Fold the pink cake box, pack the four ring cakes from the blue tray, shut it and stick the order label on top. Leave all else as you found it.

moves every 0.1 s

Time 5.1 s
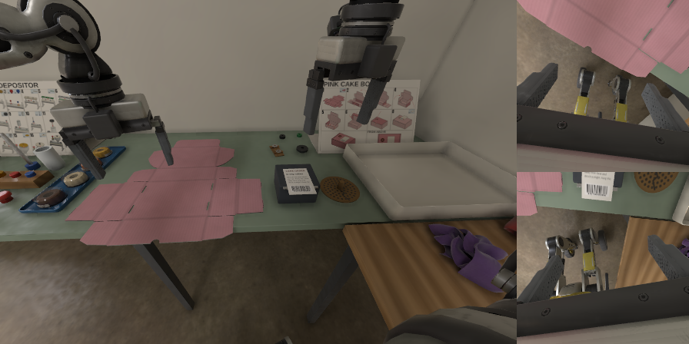C538 R537534328500600500593500536110e596484287 L442553321500600500593500536110e399510264 E479538

hold
R500498500 L500498500
R500493500e500493500 L500493500e500493500
R500486500e500485500 L500486500e500485500
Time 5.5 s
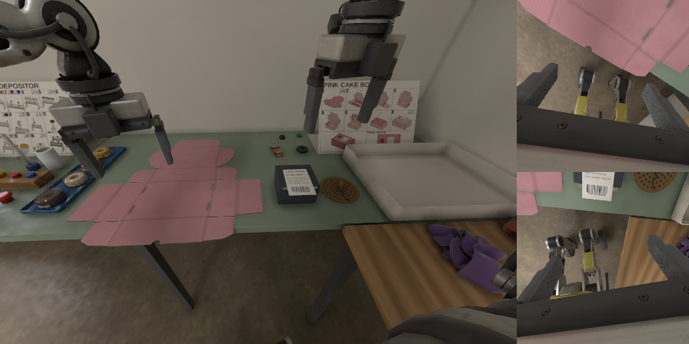C538 R537534328500600500593500536110e596485286 L442553321500600500593500536110e399511264 E479538

R500480500e500480500 L500479500e500480500
R500475500e499478499 L500475500e501478500
R500475500e499478499 L500475500e501478500
R500478500e500479500 L500478500e500479500
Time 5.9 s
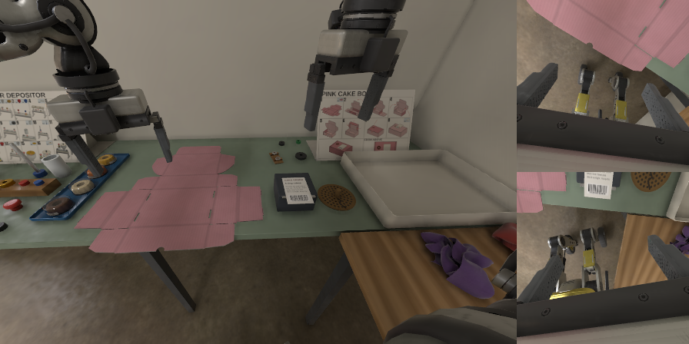C538 R537532328500600500593500536110e596484286 L442551321500600500593500536110e400510264 E479538

R500480500e500479500 L500480500e500479500
R500480500e500479500 L500480500e500479500
R500479500e500480500 L500480500e500479500
R500480500e500480500 L500480500e500480500
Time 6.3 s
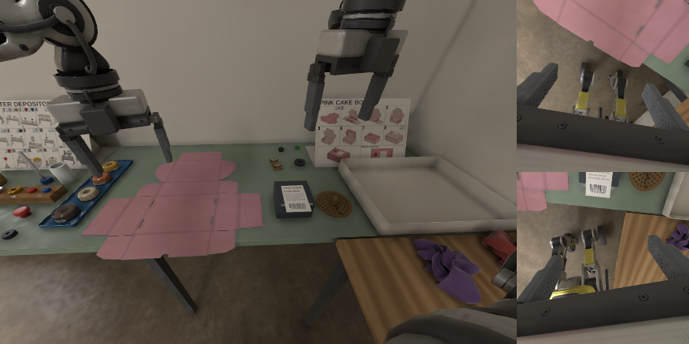C538 R537532328500600500593500536110e596484286 L442551321500600500593500536110e400510264 E479538

R500480500e500480500 L500480500e500480500
R500480500e500480500 L500480500e500480500
R500480500e500480500 L500481500e500481500
R500481500e500480500 L500481500e500481500
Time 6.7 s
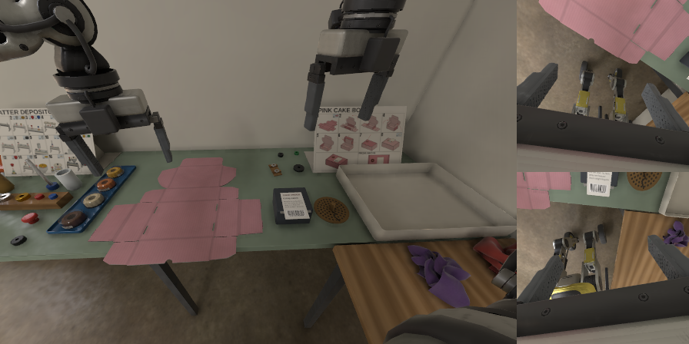C538 R537532328500600500593500535110e596484286 L442551321500600500593500536110e400510264 E479538

R500483500e501481501 L500483500e499481500
R500488500e501484502 L500488500e499484500
hold
hold
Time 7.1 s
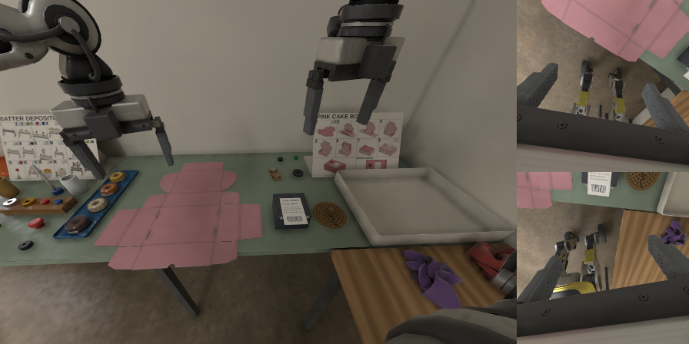C538 R537534328500600500593500536110e596484287 L442553321500600500593500536110e399510264 E479538

hold
hold
hold
B500500501
B503500507
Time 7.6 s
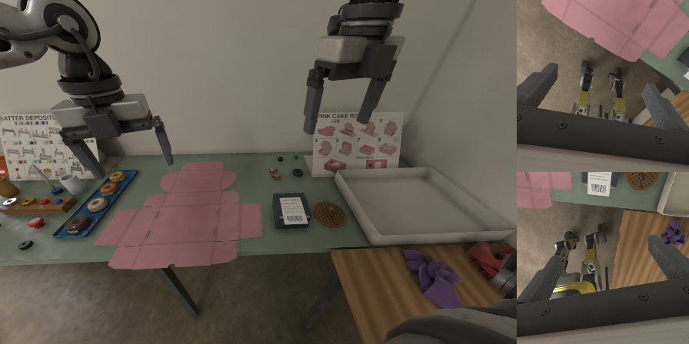C538 R537534328500600500593500536110e596484287 L442553321500600500593500536110e399510264 E479538

B508500519
B513500532
L498501501 B517501543
R498500501 B521501553
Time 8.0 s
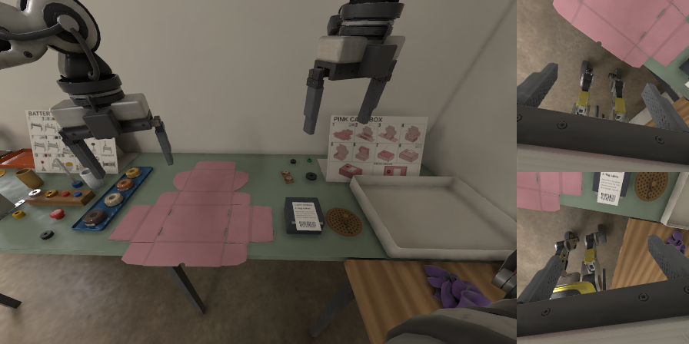C538 R537534328500600500593500536110e596484287 L442553321500600500593500536110e399510264 E479538

L499500499 B525501563
B528502570
L499500500 B530502574
R499500500 B531502577
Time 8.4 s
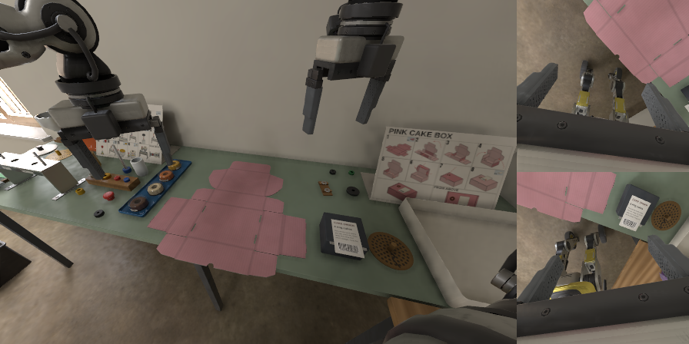C538 R537534328500600500593500536110e596484287 L441553321500600500593500536110e399510264 E479538

B531502578
B530503576
B528502572
B526502566
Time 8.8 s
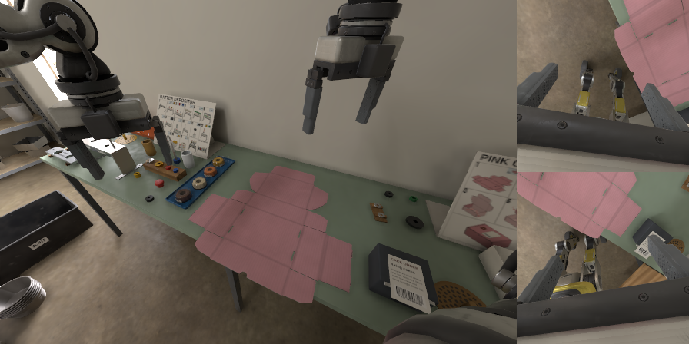C538 R537534328500600500593500535110e596484287 L441553321500600500593500536110e399510264 E479538

B523501558
B519501549
B515501538
L501499500 B510500526
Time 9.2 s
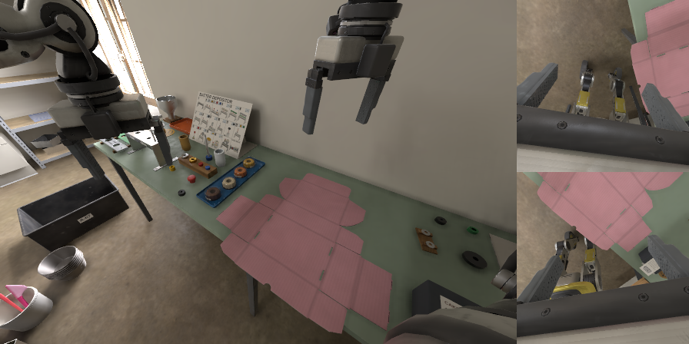C538 R537534328500600500593500535110e596484287 L441553321500600500593500536110e399510264 E479538

R501500499 B505500513
R503500499 L502500500 B501500501
B500500489
L501500500 B501500478
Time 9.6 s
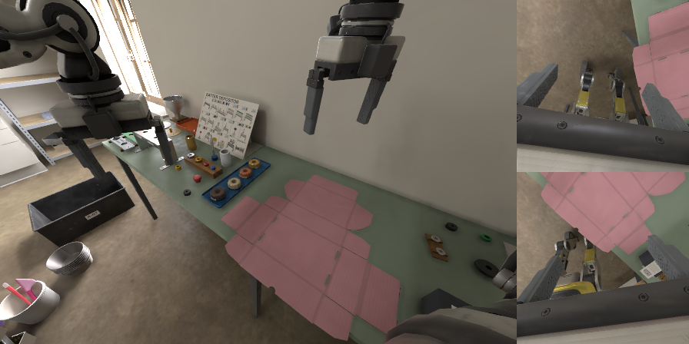C538 R537534328500600500593500535110e596484287 L442553321500600500593500536110e399510264 E479538

B501500467
L501500501 B502500458
R501500499 B502500449
B502500440
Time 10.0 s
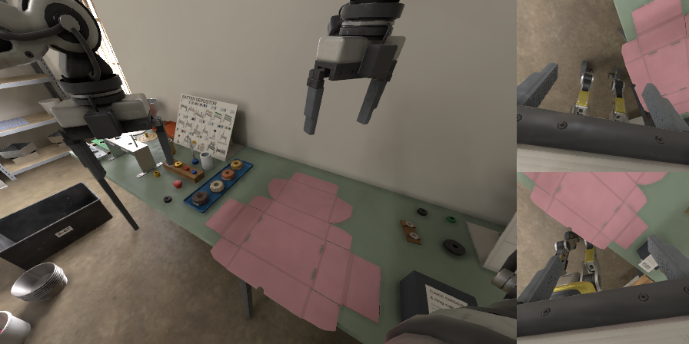C538 R537534328500600500593500536110e596484287 L442553321500600500593500536110e400510264 E479538

R501500500 B502500433
L501500500 B502500428
B503500424
B503499421
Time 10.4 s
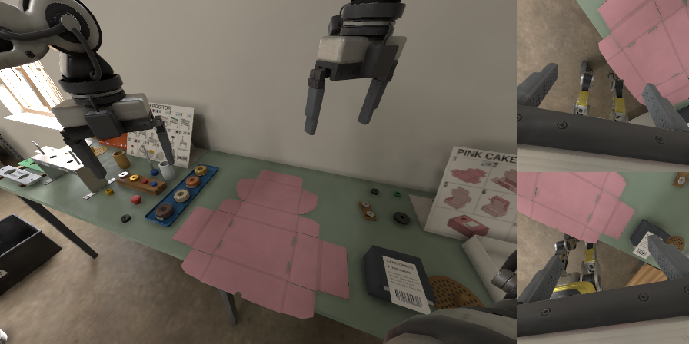C538 R537534328500600500593500535110e597484286 L442553321500600500593500536110e400510264 E479538

B503499420
B502500420
B502500421
B502500425
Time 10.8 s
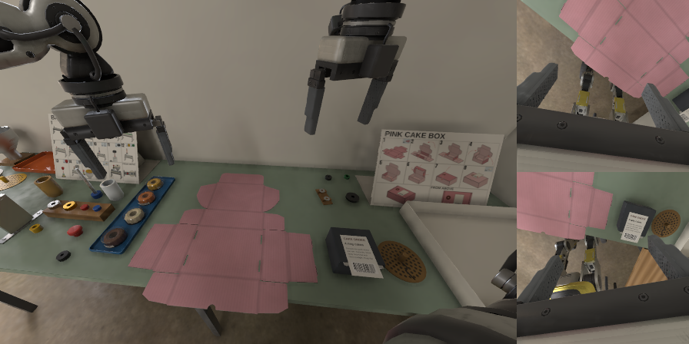C538 R537534328500600500593500535110e597484286 L442553321500600500593500536110e400510264 E479538

B502500430
B502500436
B502500443
B502500452
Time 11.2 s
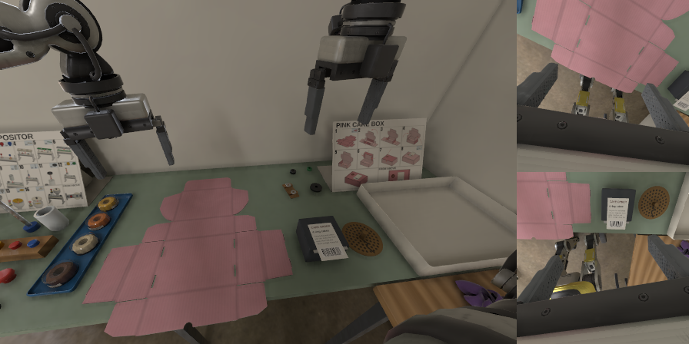C538 R537534328500600500593500536110e597484286 L442553321500600500593500536110e400510264 E479538

B501500461
R499500500 L499500500 B501500471
B501500482
R498500500 L498500499
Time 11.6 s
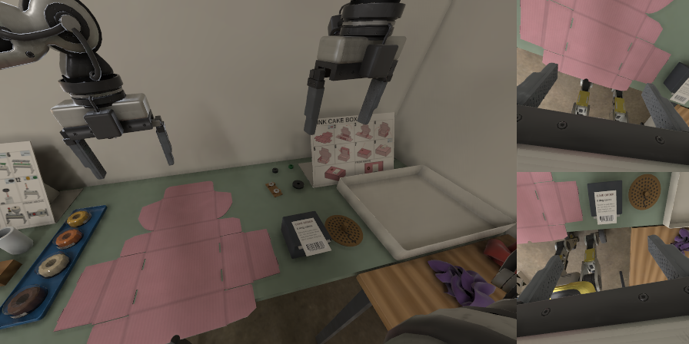C538 R537534328500600500593500536110e596484286 L442553321500600500593500536110e399510264 E479538

hold
hold
hold
hold
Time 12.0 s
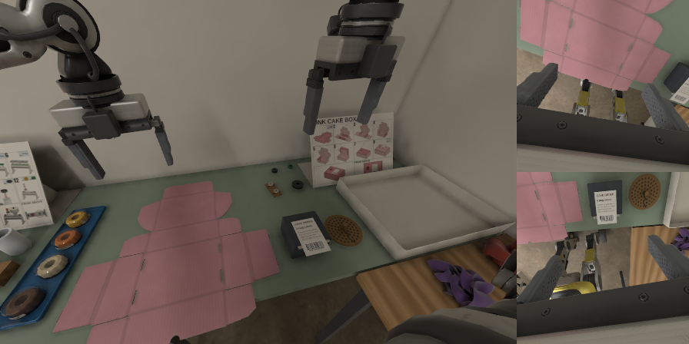C538 R537534328500600500593500535110e596484287 L442553321500600500593500536110e399510264 E479538

hold
hold
E509504
E532517
E564533
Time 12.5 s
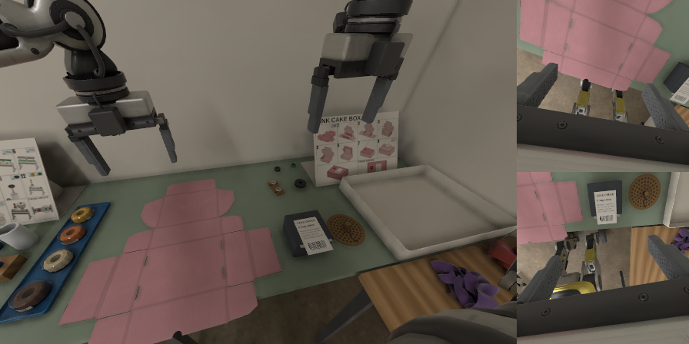C539 R541534326500600500595500532110e598483283 L445553324500600500595500532110e401509268 E481539

E591547
E600551
E587545
E557529
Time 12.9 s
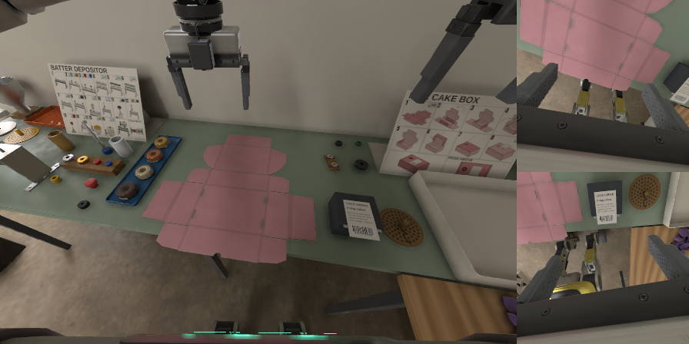C551 R574530307500600500600500494110e611480245 L484549340500600500600500494110e422506305 E503551

hold
hold
hold
hold
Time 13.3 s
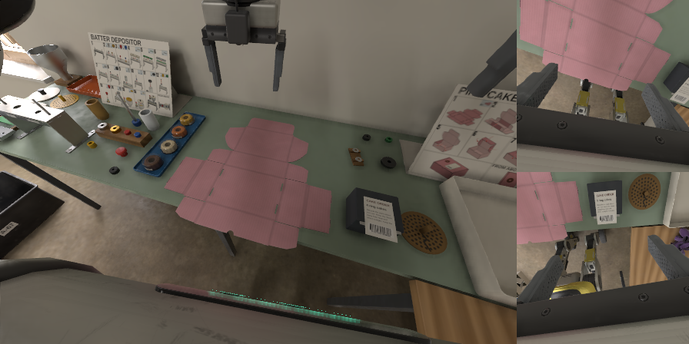C554 R581529300500600500599500484110e612479234 L495548342500600500599500484110e430505313 E509554

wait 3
L501500500500500499500
L505501498499498497500
L510503496497497495500
L515504494496495493500
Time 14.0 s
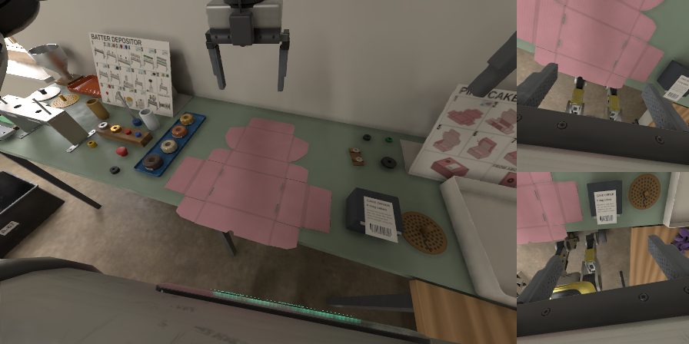C554 R581529300500600500599500484110e612479234 L498549341505600497599494488110e430506314 E509554

L520504492494493490500e500503501
L525503490493491487500e499504501
L529501489491488484500e497506501
L533499487488486482500e498509502
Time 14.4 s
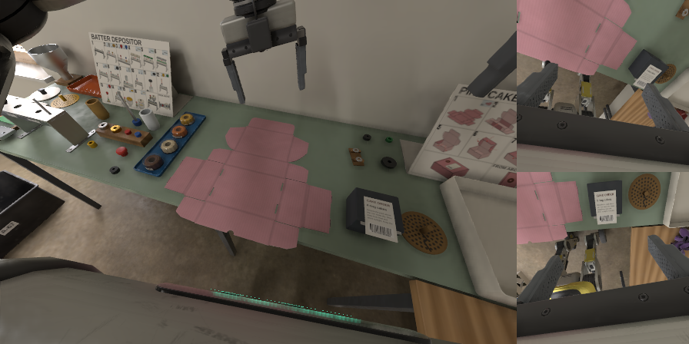C554 R581529300500600500599500484110e612479234 L510550336527596488596474505110e430508314 E509554

L537496486485484481500e498510502
L540492486481481480500e499512503
L541486487478479479500e497512502
L541480490474477478500e497514502
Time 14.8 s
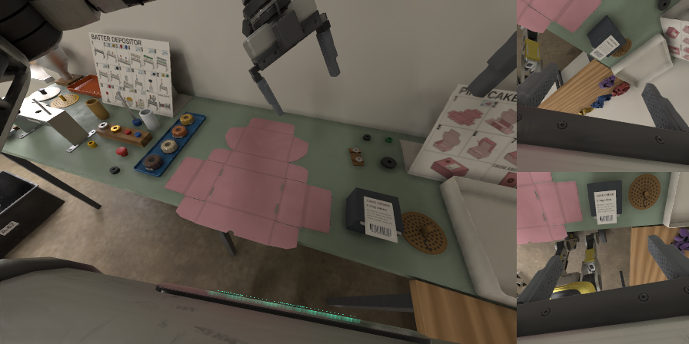C554 R581529300500600500599500484110e612479234 L527545330558577475579454542110e429512315 E509554

L540474494470475478500e497515502
L538469500466473478500e497516502
L534466507462471478500e497517502
L528464516458471478500e495519501
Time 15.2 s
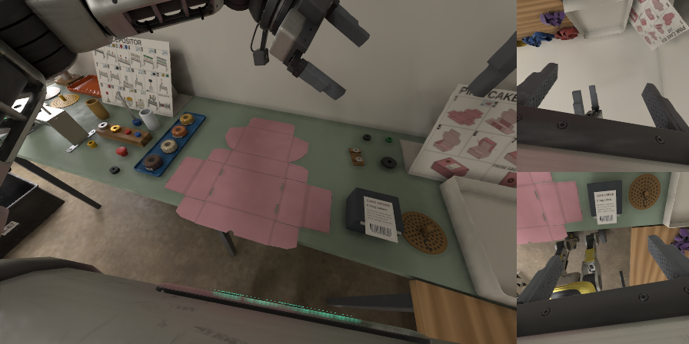C554 R581529300500600500599500484110e612479234 L542532331588539474539471587110e429518316 E509554

L521464526454471479500e497517501
L514467536450471479500e498518501
L506474545448471479500
L498483553445471479500
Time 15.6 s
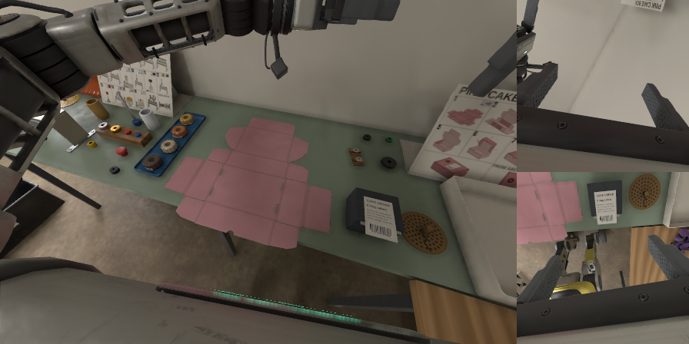C554 R581529300500600500599500484110e612479234 L547520348600500502498537593110e427526317 E509554

L490494558443472480500
L484505559440473479500
L480517556438474478500
L477530551438474478500
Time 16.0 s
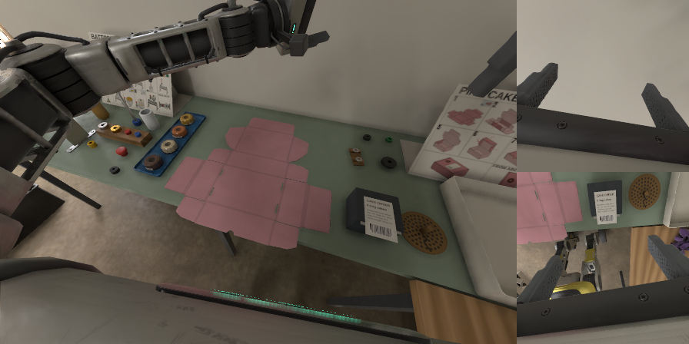C554 R581529300500600500599500484110e612479234 L540523372589492546495597525110e427533316 E509554

L475541544439473478500e501512499
L472552535440473479500e501511499
L469560526442471480500e502512499
L466567517445470483500e500512498
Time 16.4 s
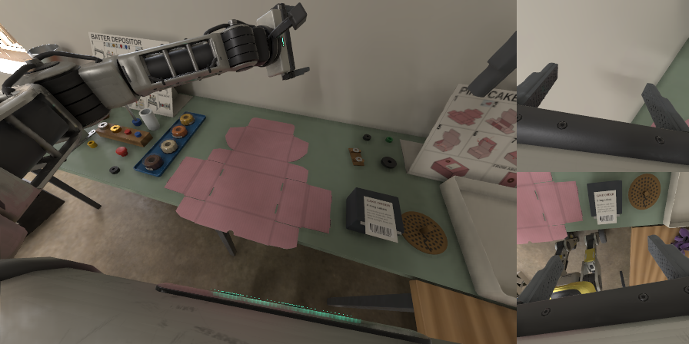C554 R581529300500600500599500484110e612479234 L528547386565524573531579447110e427538316 E509554

L464570506449470486500e502511499
L461571497453469490500e500511498
L455567492457469495500e497509497
L446562490461470500500
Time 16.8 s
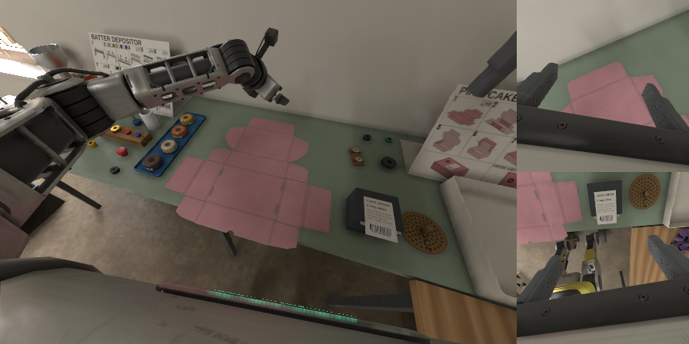C554 R581529300500600500599500484110e612479234 L510576384537566565568528433110e426544315 E509554

L437556489464473504500
L435549486467476506500
L438540482470479507500
L446531478473483506500
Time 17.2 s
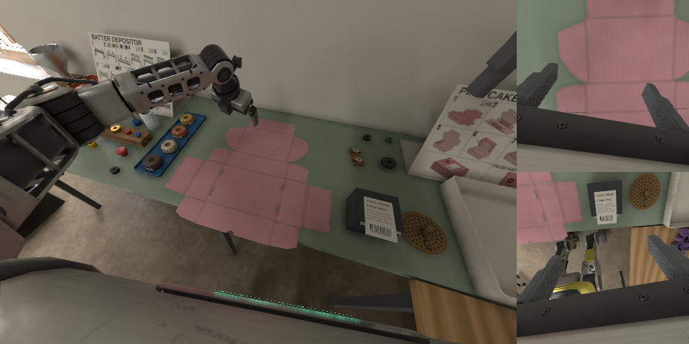C554 R581529300500600500599500484110e612479234 L483596377512593535587507452110e421546312 E509554

L454523477476486505500
L463517477479488503500
L471512480482490502500
L478509483485493502500
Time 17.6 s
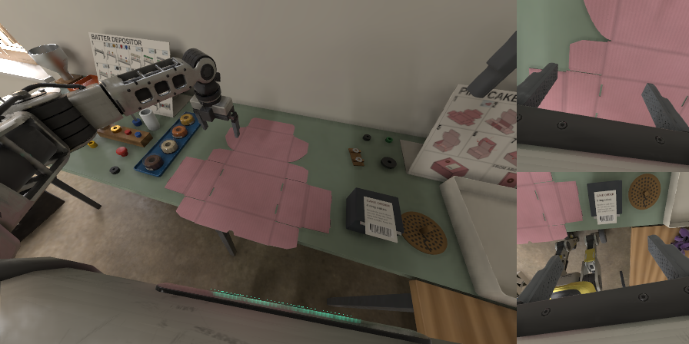C554 R581529300500600500599500484110e612479234 L469603368505600508594498467110e417547310 E509554

L484506486489495502500
L489503490493496501500
L495501495
hold
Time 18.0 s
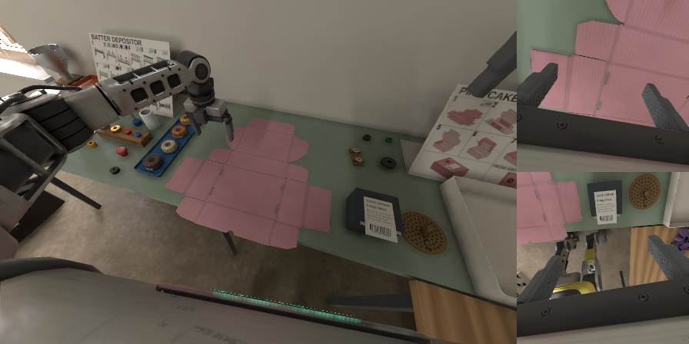C554 R581529300500600500599500484110e612479234 L465604364504600499596496471110e416548310 E509554

L500500500
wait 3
R502500499500501500500
R505500498501503501500 L500500500499500500500
R509500497501506502500
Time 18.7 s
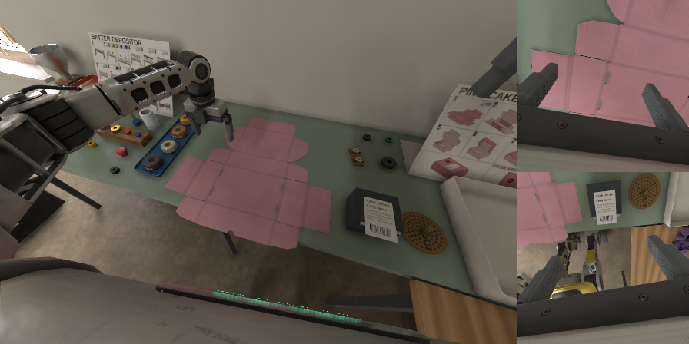C554 R582529299499600501598501481110e613480233 L464604364504600499596496471110e416548310 E509554

R514501495501508503500 L501500500500500500500
R517502494501510503500
R519503492501512504500e510513483 L500500500
R521505490501515506500e511516481
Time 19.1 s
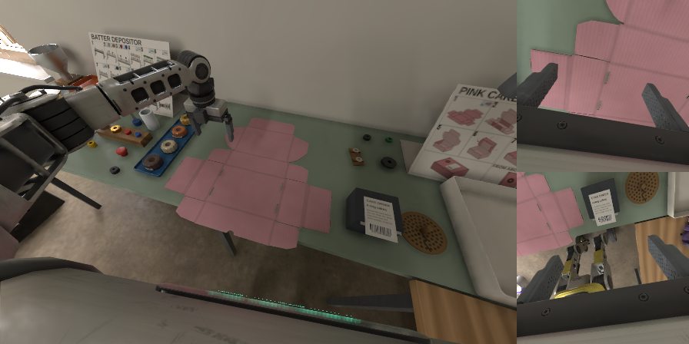C554 R590530296493600503593507465110e616484228 L465604364504600499596496471110e416547310 E509554

R521508489501516507500e514522480
R521512489501516508500e515526481
R519516489500517509500e515530482
R515519490499517511500e515535484
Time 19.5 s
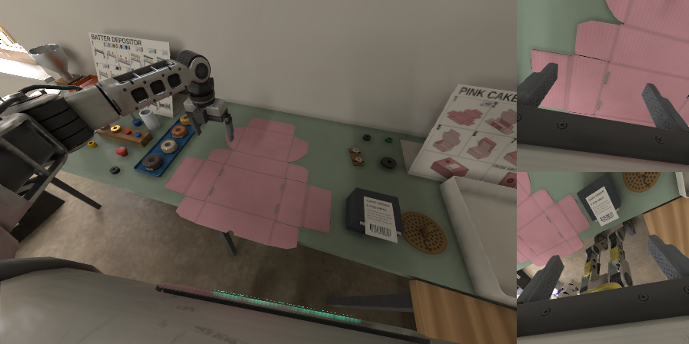C554 R598536291481598507580519443110e623496219 L465604365504600499596496471110e416548310 E509554

R510523491498516512500e514540488
R503526494497514513500
R496528498496512514500
R489529502495510515500e509546508
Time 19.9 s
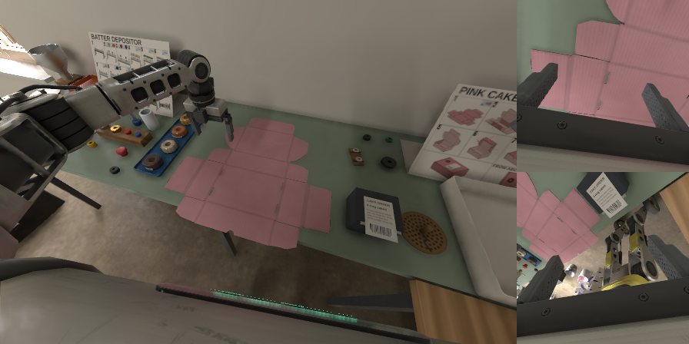C554 R598547290463593508562531428110e629514216 L465604365504600499596496471110e416547310 E509554

R480529507494508515500e507547516
R471527513493506516500e504548523 Le500500500
R462524517493503517500e500548530
R454519522493501518500e496543537
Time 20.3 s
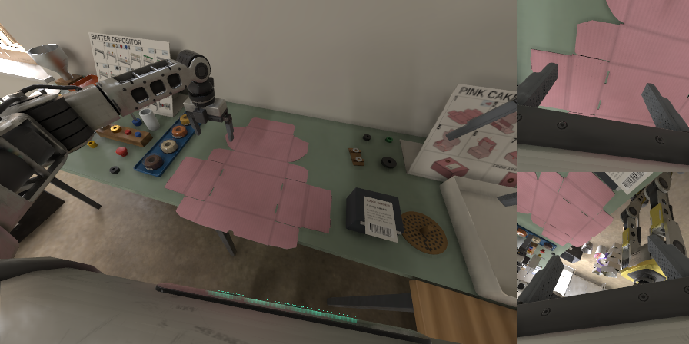C554 R585558296442581503548537420110e630535225 L465604364504600499596496471110e416548310 E509554

R447516523491500519500e492538540
R441510524491499519500e488534543
R437506524490498518500e484530544
R435504522490496516500e480524547
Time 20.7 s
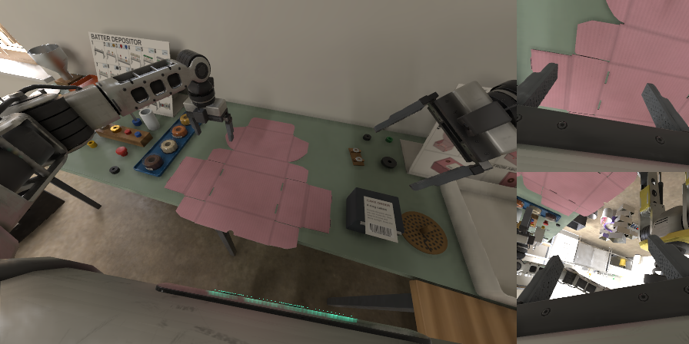C554 R559562306422562490540536416110e625550244 L465604364504600499596496471110e416548310 E509554

R435505521490495513500e476519547
R436510519492494508500e473514547
R441519519497492501500e471507546
R450530520503491493500e471500544
